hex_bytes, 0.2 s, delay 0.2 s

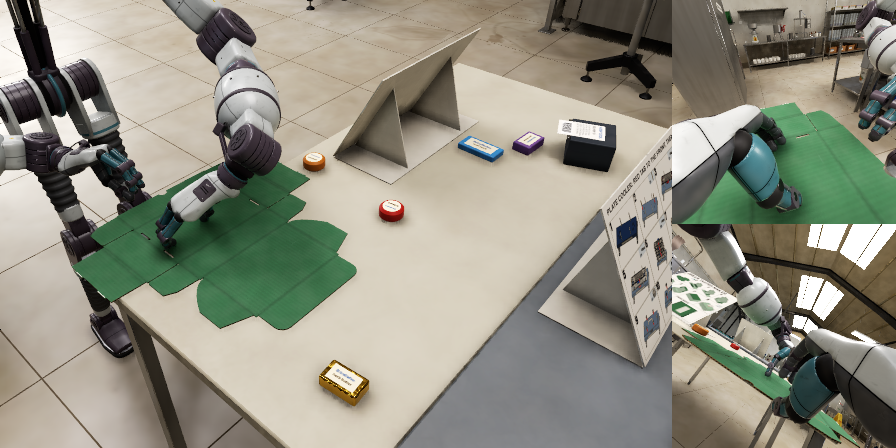R -486 782 1089, 70 62 -35, 56 -79 -27, 35, tips 21 30 153, 30 85 155, 6 86 154. L -333 791 962, -35 90 28, 66 2 75, 79, tips 22 -7 153, 30 -109 155, 7 -104 152. Base. Camera 1618, 0 63 77, 100 0 0

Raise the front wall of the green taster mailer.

8008008007F98047F4B528008008008008008008008008008037FC8078008008004E4800800800800800800800800800800800800
